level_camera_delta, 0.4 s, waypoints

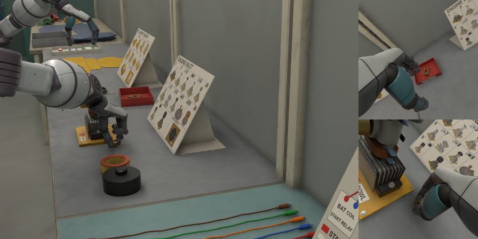R -251 605 1597, -1 100 1, 69 0 72, 2, tips 22 42 153, 24 76 154, 8 54 85. L -447 323 2130, -1 100 0, -97 0 -26, 80, tips 21 -8 153, 34 -108 155, 9 -108 154. Base. Camera 628, -1 31 95, 100 3 0

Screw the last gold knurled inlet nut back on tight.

R500486500500500500498t501511497i502489497m500500495 L500500500500500500499t500500500i501500500m500500500 B500500500
